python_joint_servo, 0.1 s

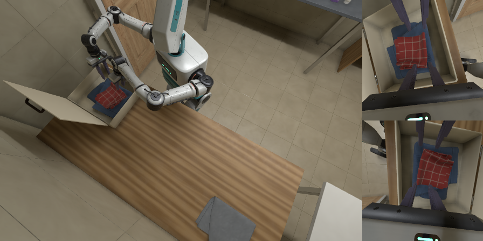R joints 109 66 -94 104 103 -88 -66, 469 -301 151, 16 18 -97, 95 24 20, 38. L joints 104 -6 -85 81 -91 83 12, 435 -164 153, 25 -20 -95, -95 -24 -20, 38. Torso joints 269. Base. Camera 462 571 1119, -19 -27 -94, -79 62 -1
right.servo_j([1.908, 1.147, -1.644, 1.808, 1.806, -1.529, -1.150])
right.gripper.move(0.038)
left.servo_j([1.811, -0.112, -1.489, 1.420, -1.587, 1.445, 0.202])
left.gripper.move(0.038)
torso.move(0.269)
base.move(0.000, 0.000, 0.000)

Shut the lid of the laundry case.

right.servo_j([1.913, 1.135, -1.633, 1.788, 1.812, -1.535, -1.154])
left.servo_j([1.824, -0.111, -1.484, 1.410, -1.586, 1.453, 0.191])
